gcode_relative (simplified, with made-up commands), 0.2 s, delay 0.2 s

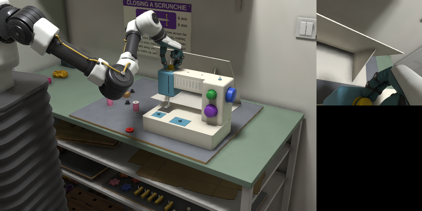R 460 -512 1077, 0 0 -100, 72 -69 0, 29, tips 15 24 124, 24 68 125, 6 68 125, -10 43 56, -22 41 51. Base. Camera -921 -988 1570, 84 33 -42, 35 -94 -2

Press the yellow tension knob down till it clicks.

G91 G1 X-0.4 Y-0.9 Z4.1 A0.0 B0.0 C0.0 S36.0
M100 (ring) 0.1 -1.7 4.2
M100 (little) -0.3 -0.2 1.2
